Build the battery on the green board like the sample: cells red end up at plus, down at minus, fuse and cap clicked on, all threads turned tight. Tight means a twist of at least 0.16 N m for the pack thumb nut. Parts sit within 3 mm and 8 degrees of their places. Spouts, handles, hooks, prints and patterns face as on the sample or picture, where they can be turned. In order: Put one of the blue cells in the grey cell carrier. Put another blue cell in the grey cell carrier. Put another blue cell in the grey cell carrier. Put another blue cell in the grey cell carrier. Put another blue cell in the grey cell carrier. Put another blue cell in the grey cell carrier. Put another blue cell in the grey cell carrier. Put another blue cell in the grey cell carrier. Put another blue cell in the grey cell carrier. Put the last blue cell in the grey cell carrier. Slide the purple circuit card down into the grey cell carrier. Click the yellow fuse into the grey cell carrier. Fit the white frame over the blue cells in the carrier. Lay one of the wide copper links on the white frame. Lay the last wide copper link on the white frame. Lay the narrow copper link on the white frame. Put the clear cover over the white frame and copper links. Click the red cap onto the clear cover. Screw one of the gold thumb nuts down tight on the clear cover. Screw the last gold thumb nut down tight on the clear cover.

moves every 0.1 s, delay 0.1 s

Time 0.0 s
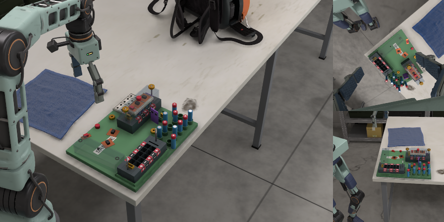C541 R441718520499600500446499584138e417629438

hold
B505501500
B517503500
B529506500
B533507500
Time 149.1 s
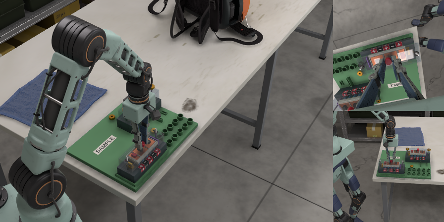C541 R479771518500600500443500418024e453639462

hold
hold
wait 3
R501490500
R500482502500500500510
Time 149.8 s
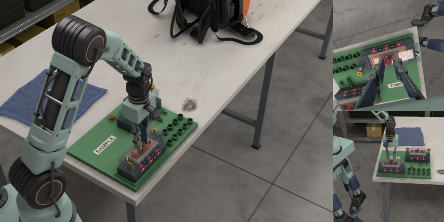C541 R479771518500600500443500418024e453638462

R498483508500499500500
R495491517500497500500
R494498532500494500500
R496504544500492500500
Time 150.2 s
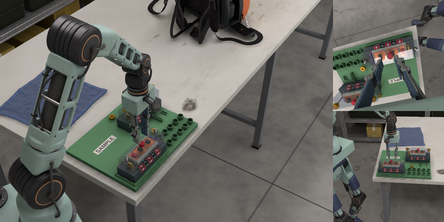C541 R478764522500600500445500417034e451637461

R502509548500491500500
R508513548500491500500
R517518545500490500500
R523522541501491500500
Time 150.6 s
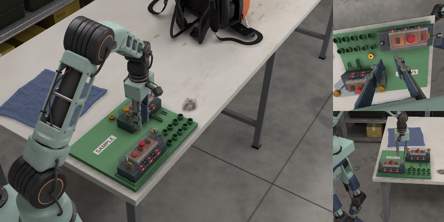C541 R479768542500600499456499410034e457646474

R521527530501494500500
R514530518501496500500
R507530508
R503526502
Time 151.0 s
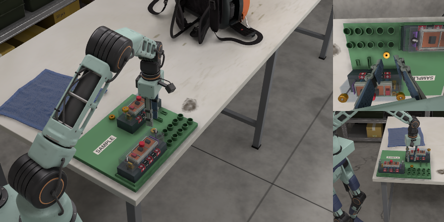C541 R487779555499600499466499406034e466661486

R501515500501500499500
hold
hold
hold
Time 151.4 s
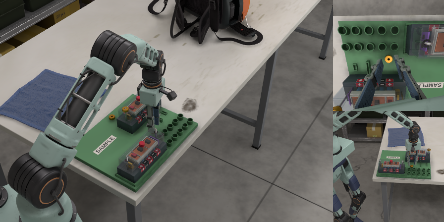C541 R487786556500600500466499406034e467664489

R500505500
R499510500
R499513500e498505505
R500513500
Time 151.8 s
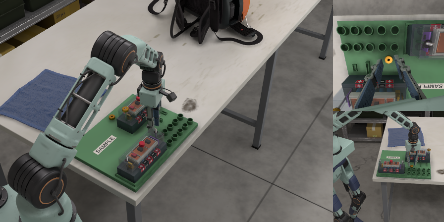C541 R487788556500600500466500406034e467665489

R500509500
hold
hold
R500500500500500500482
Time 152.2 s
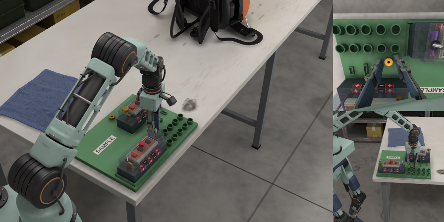C541 R487792556500600500466500406034e467667491

R500500500
hold
hold
hold
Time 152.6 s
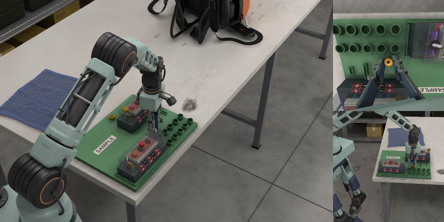C541 R487792556500600500466500406023e467667491

R500500500500500500491
hold
hold
R501487499500499500500
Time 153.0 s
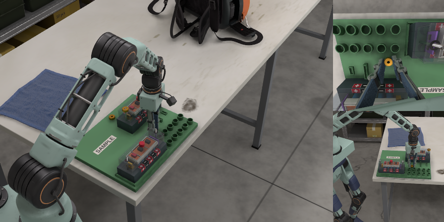C541 R487792556500600500466500406022e467667491

R504474497500497500500
R510464492500492500500
R514461486500488500500
R515459482500485500500
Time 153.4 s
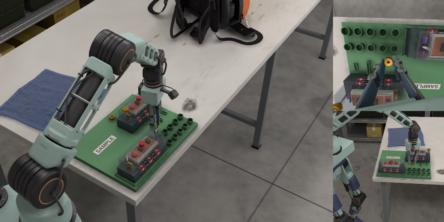C541 R489782554500600500472500404022e467662486

R512460480500483500500
R507467479499482501500
R502477479499483501500
R497488478499483500500
